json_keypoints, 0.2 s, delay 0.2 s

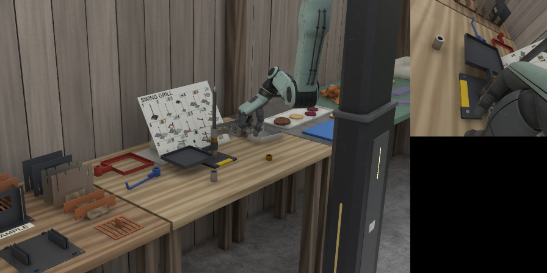R 446 -191 119, 0 0 -100, 58 82 0, 11, tips 20 34 149, 21 77 150, 8 52 89, -13 48 80. Base. Camera -789 1688 887, 58 -74 -33, -79 -62 0
{"arm": {"points": [446.5, -190.9, 239.1, 437.2, -203.7, 119.1, 455.3, -178.2, 119.1], "thumb": [19.7, 34.4, 148.9], "index": [20.8, 77.4, 150.0], "middle": [8.2, 52.1, 89.0], "ring": [-13.1, 48.3, 80.0]}, "base": [0.0, 0.0, 0.000]}

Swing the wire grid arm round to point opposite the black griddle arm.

{"arm": {"points": [448.0, -192.9, 239.1, 438.8, -205.9, 119.1, 456.9, -180.3, 119.0], "thumb": [18.9, 34.5, 148.9], "index": [20.4, 78.2, 149.9], "middle": [8.1, 52.3, 88.7]}}
